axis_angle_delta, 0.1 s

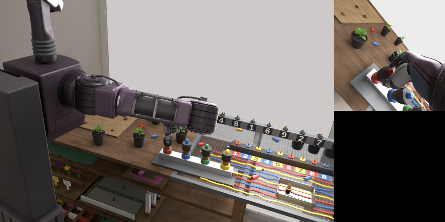R 424 -212 114, -1 -1 -100, 92 39 -1, 19, tips 11 18 104, 12 62 105, 6 38 52, -8 35 48, -18 34 43. Base. Camera -481 -747 773, 76 46 -45, 54 -84 5

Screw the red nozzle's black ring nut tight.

position: 0.0 0.1 0.1; rotation: 0.00 -0.02 -1.00 26.5; gripper: 0.4; thumb: 0.4 1.4 -0.3; index: 0.2 -1.7 -0.4; middle: 0.0 0.0 0.0; ring: 0.0 -0.1 0.1; little: 0.0 0.0 0.0
base: 0.0 0.0 0.0
